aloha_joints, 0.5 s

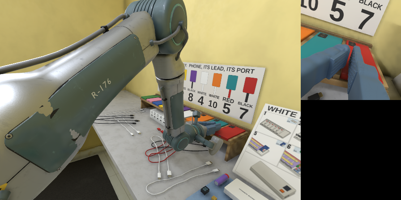R joints -45 52 107 -154 68 -9, 621 455 133, 93 36 -6, 36 -93 1, 4. Torso joints 144. Base. Camera 199 -83 426, 19 94 -28, 98 -19 4
[-0.789, 0.916, 1.871, -2.691, 1.189, -0.165, 0.05, 0.144, 0.000, 0.000, 0.000]

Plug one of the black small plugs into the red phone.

[-0.810, 0.876, 1.937, -2.665, 1.149, -0.189, 0.08, 0.143, 0.001, 0.000, -0.001]
